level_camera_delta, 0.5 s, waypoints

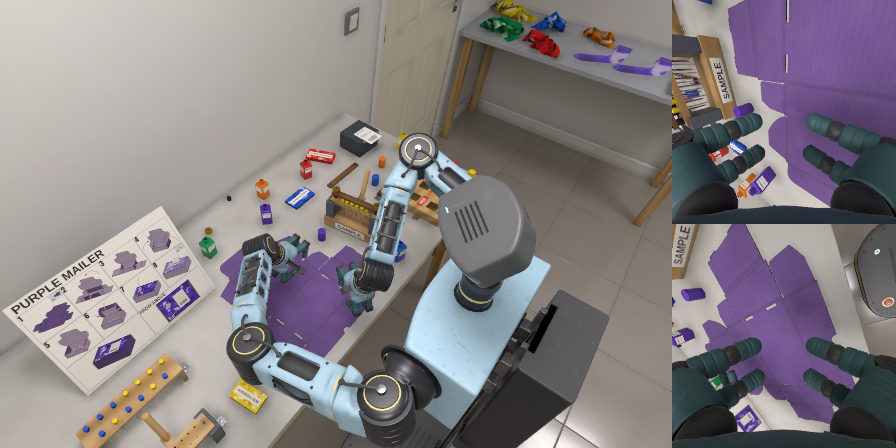R 59 1009 637, -23 91 36, 36 42 -83, 39, tips 19 -27 112, 19 27 112, -19 27 112, -19 -27 112. L -94 1026 754, 36 82 45, -51 57 -64, 38, tips 19 27 112, 19 -27 112, -19 -27 112, -19 27 112. Base. Camera 1117, 2 75 66, 100 -2 0

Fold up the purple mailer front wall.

R529572493512473500500t500500500i500501500m500501500r500499500 L512542519500500500501t500500500i500500500m500500500r500500500 B500500500
